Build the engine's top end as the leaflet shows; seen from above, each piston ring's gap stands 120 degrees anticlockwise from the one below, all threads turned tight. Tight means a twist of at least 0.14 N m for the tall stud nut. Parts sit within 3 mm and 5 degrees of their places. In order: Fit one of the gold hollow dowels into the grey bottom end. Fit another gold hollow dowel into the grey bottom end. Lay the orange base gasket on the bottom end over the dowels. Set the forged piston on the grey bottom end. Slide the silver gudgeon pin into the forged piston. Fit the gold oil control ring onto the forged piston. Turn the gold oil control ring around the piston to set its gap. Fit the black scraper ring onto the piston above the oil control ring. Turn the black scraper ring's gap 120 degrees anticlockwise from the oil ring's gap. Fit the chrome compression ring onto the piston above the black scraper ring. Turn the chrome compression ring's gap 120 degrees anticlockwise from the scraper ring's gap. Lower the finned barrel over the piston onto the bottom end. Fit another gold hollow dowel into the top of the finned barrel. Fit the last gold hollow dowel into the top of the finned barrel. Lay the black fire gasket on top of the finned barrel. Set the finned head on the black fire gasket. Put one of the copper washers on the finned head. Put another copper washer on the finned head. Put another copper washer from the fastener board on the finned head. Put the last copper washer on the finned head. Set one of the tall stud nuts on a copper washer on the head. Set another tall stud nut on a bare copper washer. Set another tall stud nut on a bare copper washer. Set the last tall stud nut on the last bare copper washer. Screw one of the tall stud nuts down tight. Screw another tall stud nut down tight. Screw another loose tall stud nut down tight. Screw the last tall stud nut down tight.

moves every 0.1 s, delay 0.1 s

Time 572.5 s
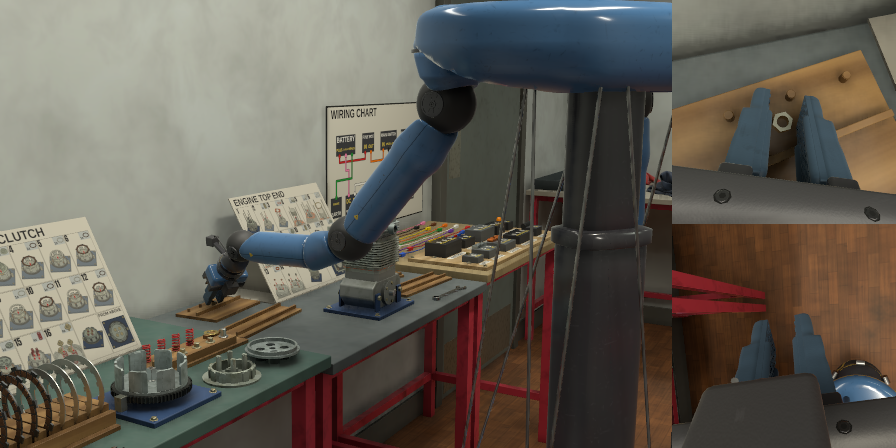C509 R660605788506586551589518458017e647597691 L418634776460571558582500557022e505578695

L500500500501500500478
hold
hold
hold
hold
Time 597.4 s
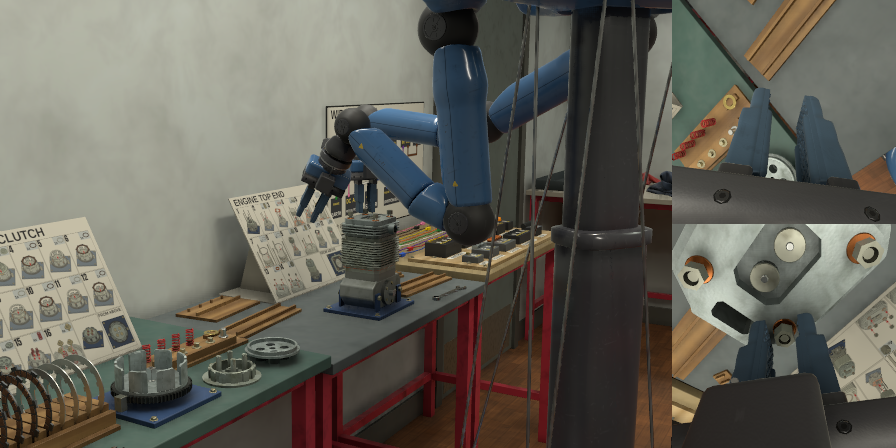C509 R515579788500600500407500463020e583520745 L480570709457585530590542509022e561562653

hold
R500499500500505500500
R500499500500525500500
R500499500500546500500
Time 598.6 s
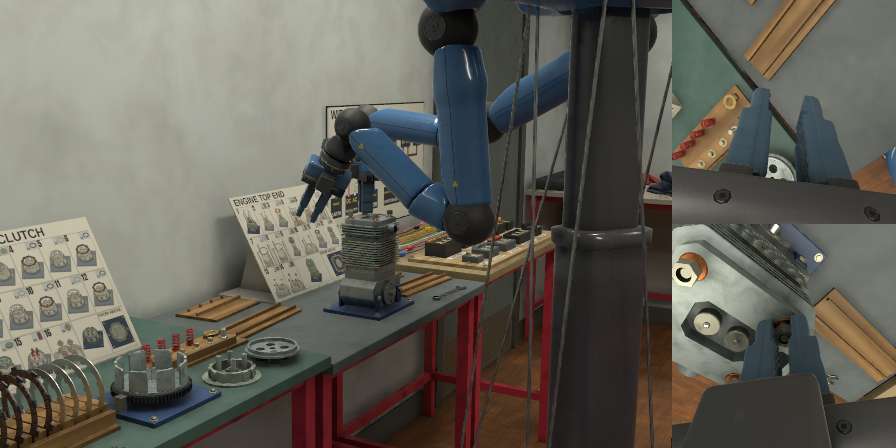C509 R516579788500600500479500598012e583520745 L481569709457585530590542509022e561562653

R499499500500557500500
R499499501500556500500
R499499501500556500500
R499499501500557500500
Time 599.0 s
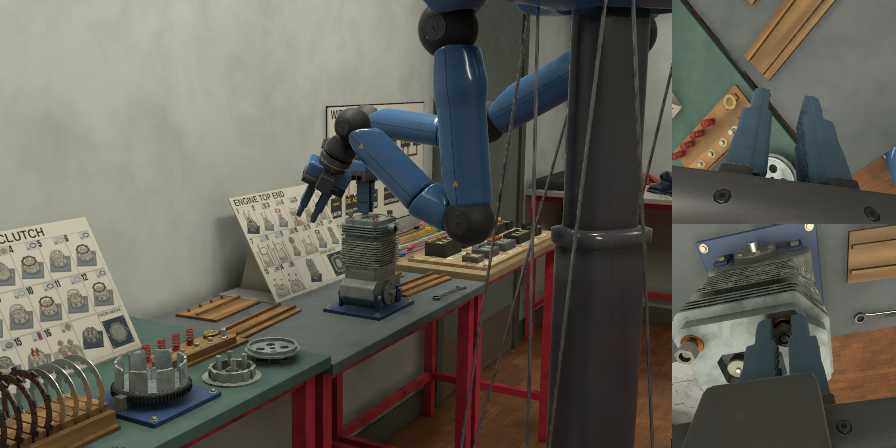C509 R516579788500600500561500579012e583520745 L481569709457585530590542509022e561562653

R499499501500557500500
R500499501501557500500
R500499501501557500500
R500499501500556500500
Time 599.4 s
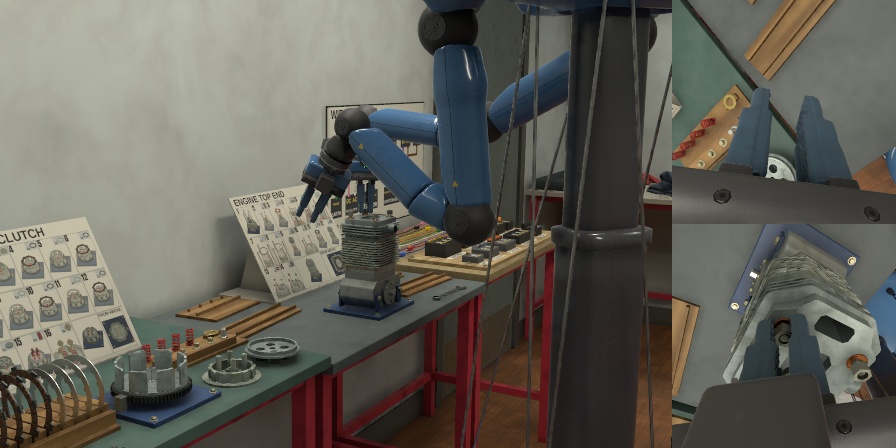C509 R515579787500600500600500504012e583520745 L480570709457585530590542509022e561562653

R500499501500557500500
R500499501500557500500
R500499501500557500500
R500499501501557500500
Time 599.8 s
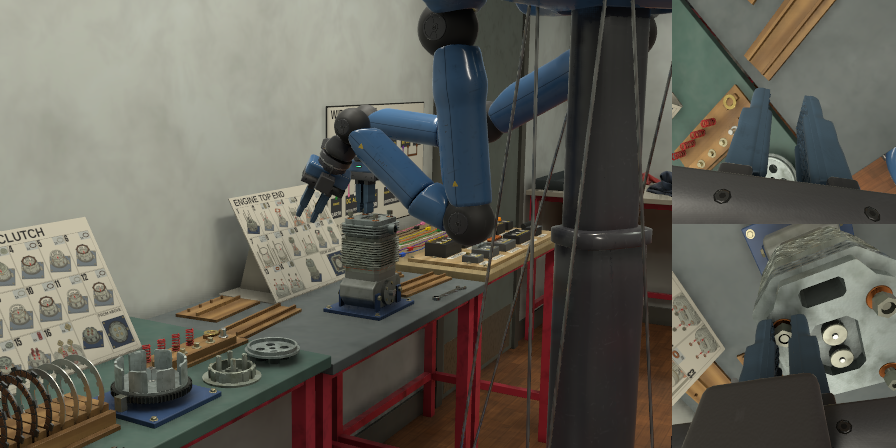C509 R515579788500600499575500434012e583520745 L480570709457585530590542509022e561562653

R500499501501556500500
R501499501500553500500
R501499501500533500500
R501498501500511500500
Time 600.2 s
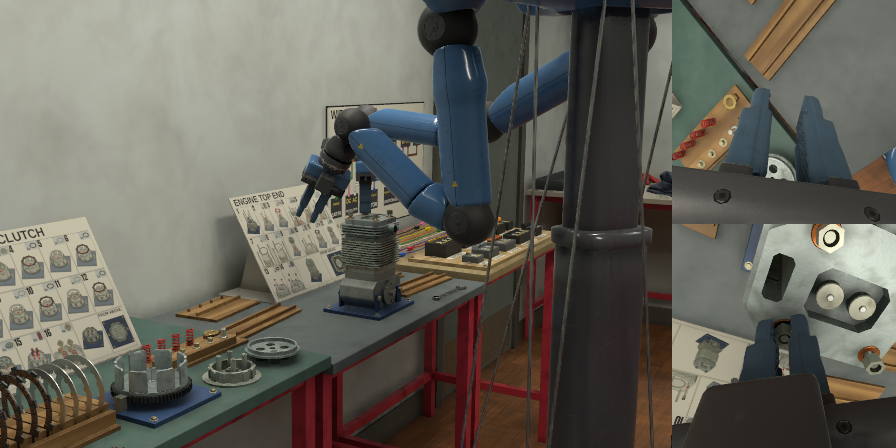C509 R515579788500600500499500400012e583520745 L480570709457585530590542509022e561562653

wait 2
R501498500500500500510
R501498500500500500509
hold
R501499500
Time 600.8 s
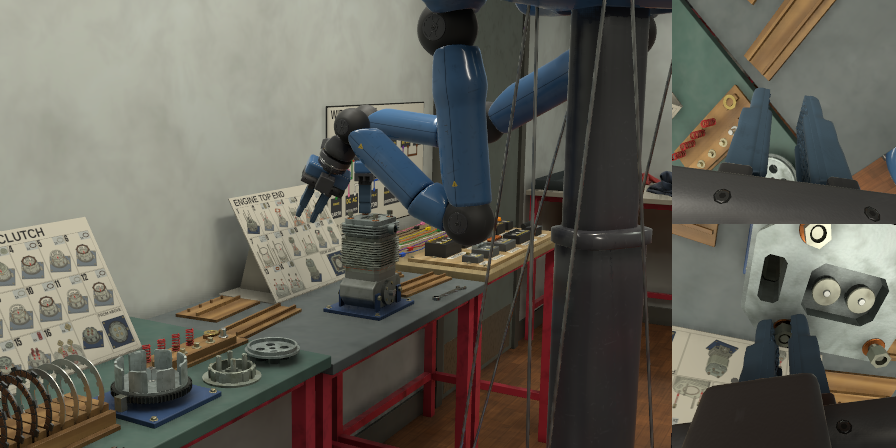C509 R515579788500600500489500401017e583520745 L480570709457585530590542509022e561562653

R500501500500486500500
R500501500500463500500
R500501499500448500500
R500500499500444500500
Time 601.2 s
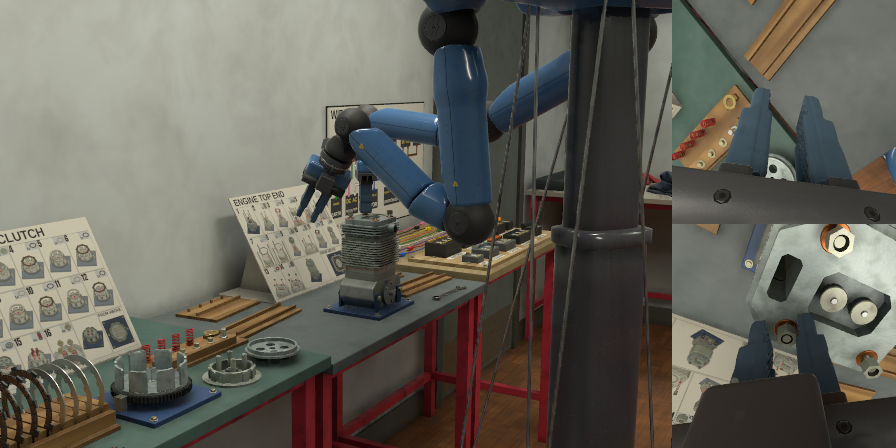C509 R516579788500600500506500400021e583520746 L481569709457585530590542509022e561562653

R500500500500444500500
R500500500500443500500
R500499500500443500500
R500499500500443500500
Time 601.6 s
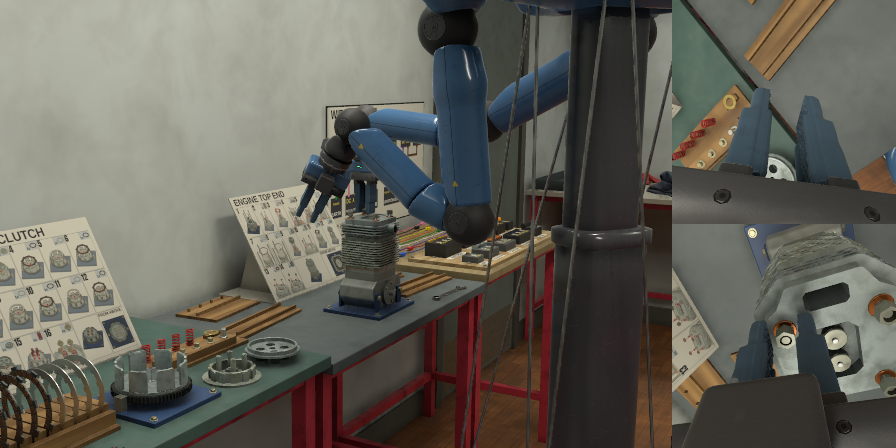C509 R515579788500600500585500448021e583520745 L480570709457585530590542509022e561562653

R500500500500443500500
R500500499500444500500
R500500499500444500500
R500499500500443500500
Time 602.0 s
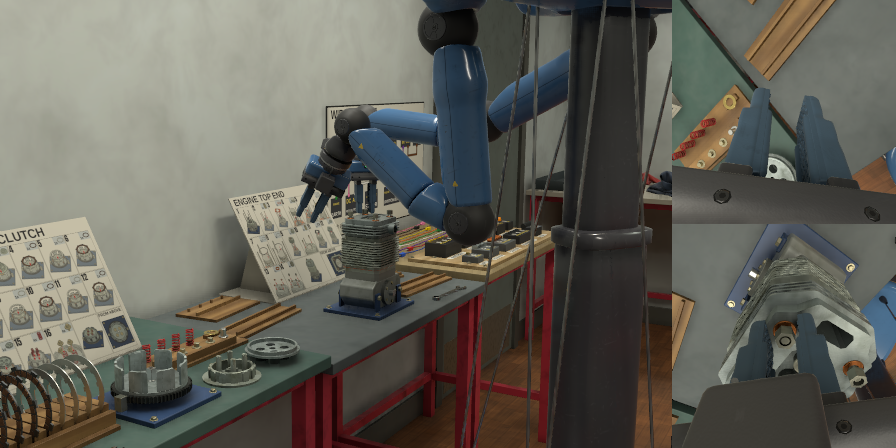C509 R515579788500600500598500522021e583520745 L480570709457585530590542509022e561562653

R501499500500443500500
R501500500500443500500
R500500500500443500500
R500500500500444500500
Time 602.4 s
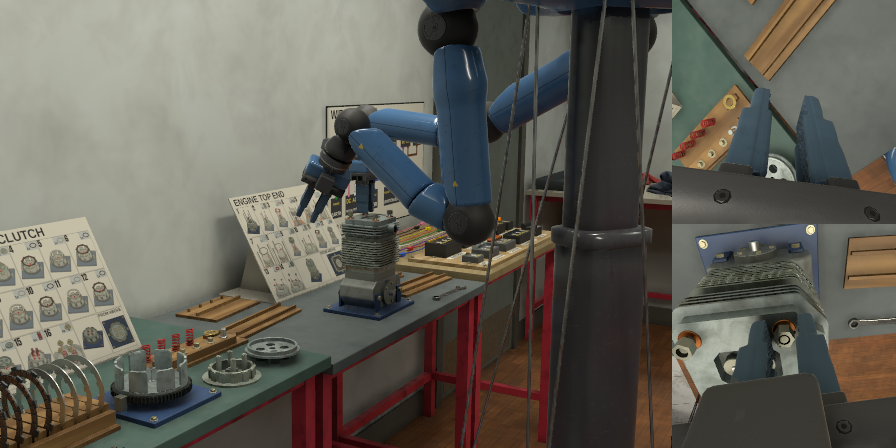C509 R515579788500600500536500593021e583520745 L480570709457585530590542509022e561562653

R500500500500444500500
R500500500500443500500
R500499500500443500500
R500499500500444500500
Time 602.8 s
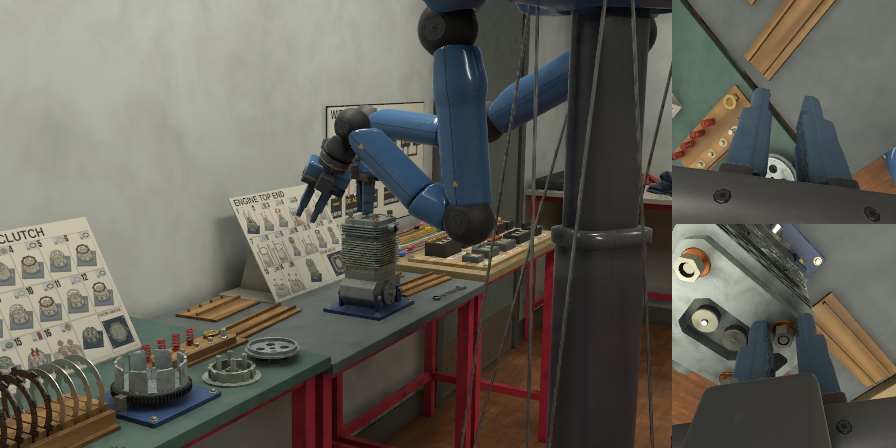C509 R515579788500600500452500588021e583520745 L480570709457585530590542509022e561562653

R500499500500443500500
R500500500500443500500
R500500500500443500500
R500500499500443500500
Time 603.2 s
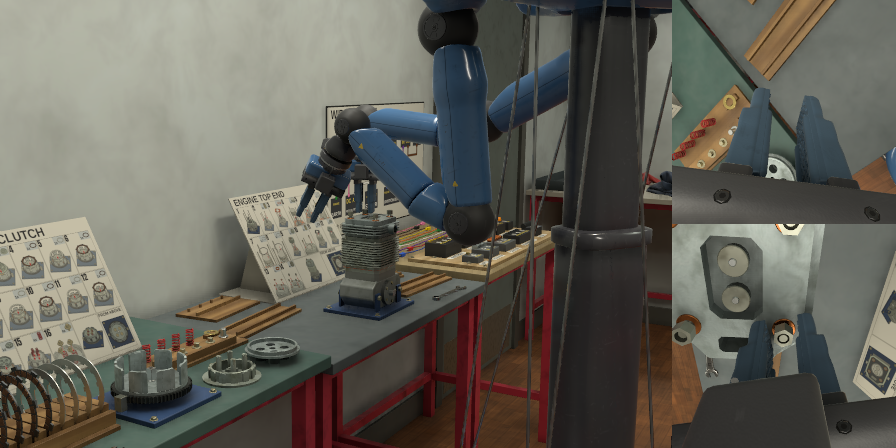C509 R515579788500600500402500520021e583519745 L480570709457585530590542509022e561562653

R500499499500456500479
R501499500500480500500
hold
hold
